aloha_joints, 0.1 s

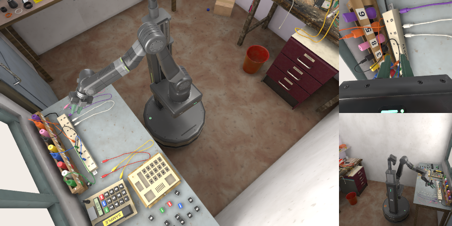R joints 100 26 80 16 34 79, -76 -606 138, 4 -67 -74, 16 74 -65, 21. Torso joints 281. Base. Camera 617 -469 1155, -34 23 -91, 60 80 -2
[1.744, 0.461, 1.390, 0.275, 0.589, 1.372, 0.19, 0.281, 0.000, 0.000, 0.000]

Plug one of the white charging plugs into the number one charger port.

[1.744, 0.475, 1.422, 0.258, 0.548, 1.797, 0.19, 0.281, 0.000, 0.000, 0.000]
